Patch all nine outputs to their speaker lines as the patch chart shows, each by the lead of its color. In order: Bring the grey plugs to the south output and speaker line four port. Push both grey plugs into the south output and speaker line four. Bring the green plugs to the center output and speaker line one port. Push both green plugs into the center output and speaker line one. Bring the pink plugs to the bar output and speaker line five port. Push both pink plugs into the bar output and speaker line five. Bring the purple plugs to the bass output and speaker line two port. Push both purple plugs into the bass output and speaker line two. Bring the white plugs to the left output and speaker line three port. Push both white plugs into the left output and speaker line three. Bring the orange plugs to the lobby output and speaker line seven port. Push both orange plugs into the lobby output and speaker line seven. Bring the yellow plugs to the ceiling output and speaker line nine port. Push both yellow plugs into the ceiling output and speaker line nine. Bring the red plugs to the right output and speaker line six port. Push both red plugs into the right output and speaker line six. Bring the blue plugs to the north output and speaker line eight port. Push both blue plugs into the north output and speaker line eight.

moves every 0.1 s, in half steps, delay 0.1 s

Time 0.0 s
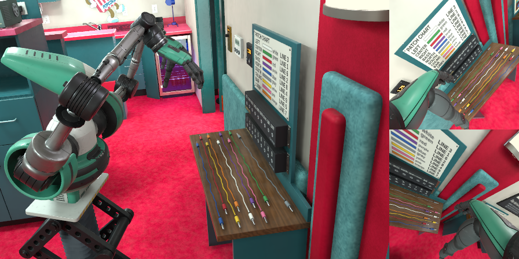C525 R482582524500600500599500484096t515488623i521606624m504606625r487607622l472604602e424565454 L471592624500600501401500516096t515512623i521394624m504394625r487393622l472396602e409616644

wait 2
R500502500e500494497 L500502500e494498502
Re500486494 Le489496502
Re498480491 Le484492503
Re499476490 Le481490503
Re499472490 Le479488503
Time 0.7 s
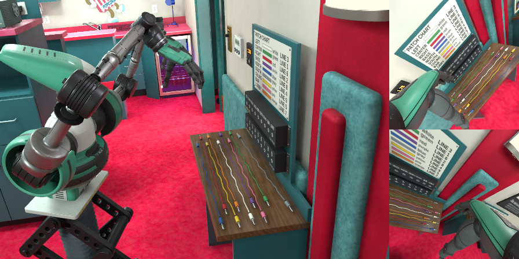C525 R482583524500600500599500484096t515488623i521606624m504606625r487607622l472604602e424561453 L471592624500600501401500517096t515512623i521394624m504394625r487393622l472396602e406615645

Re498468489 Le477486504
Re499470490 Le477488501
Re498472491 Le479488500
Re499474493 L500500497e480488501
R500500500e500476494 Le484488500
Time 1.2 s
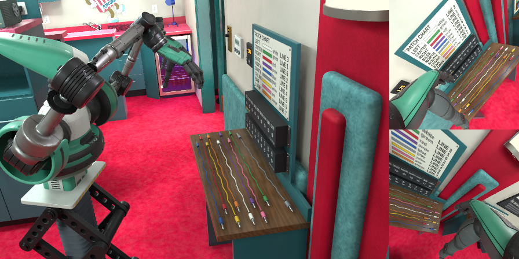C525 R482583524500600500599500484096t515488623i521606624m504606625r487607622l472604602e423553450 L471592624500600501401500517096t515512623i521394624m504394625r487393622l472396602e400611645

Re499480496 L500498500e487490500
R500498497 L498498501e492494499
hold
R500498500
hold
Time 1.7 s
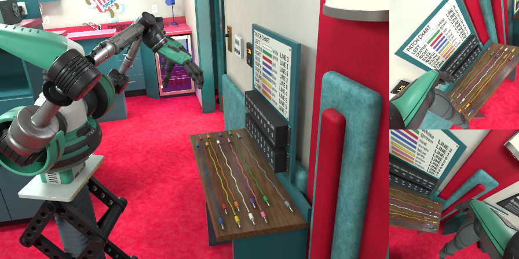C525 R482583524500600500599500484096t515488623i521606624m504606625r487607622l472604602e423550449 L470592624500600501401500517096t515512623i521394624m504394625r487393622l472396602e398610645

hold
hold
hold
B502505503
B506514510
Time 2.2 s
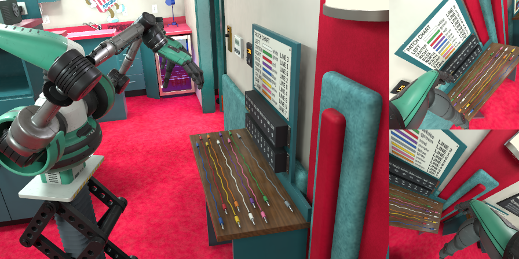C525 R482583524500600500599500485096t515488623i521606624m504606625r487607622l472604602e424550450 L470591624500600501401500516096t515512623i521394624m504394625r487393622l472396602e398610646

B511525517
B515536525
B519546531
L505506512 B522553536
B523558539
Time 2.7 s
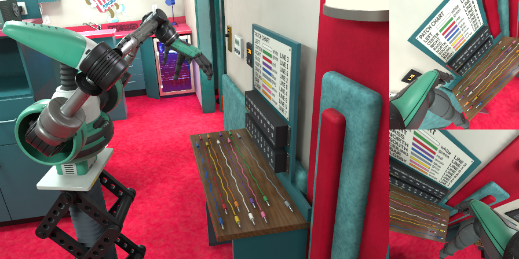C525 R493583554500600500600500494096t515488623i521606624m504606625r487607622l472604602e442550475 L471592653500600501400500507096t515512623i521394624m504394625r487393622l472396602e397610667

B524560540
B524559540
B522555538
B520549534
B517542528
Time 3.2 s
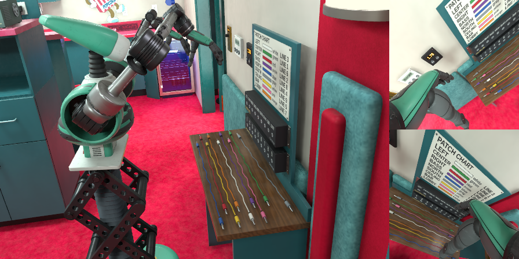C525 R503583600500600499600500508096t515488623i521606624m504606625r487607622l472604602e463550513 L468592695500600501400500492096t515512623i521394624m504394625r487393622l472396602e392610697

B514532522
B509520514
B504509506
R498496486
hold
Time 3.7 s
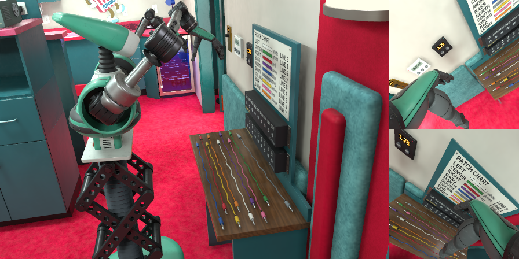C525 R504583614500600499599500513096t515488623i521606624m504606625r487607622l472604602e469550526 L465592707500600501401500488096t515512623i521394624m504394625r487393622l472396602e389610706

hold
hold
hold
Lm500501500
Li498500500m500515500r500508501l500501501
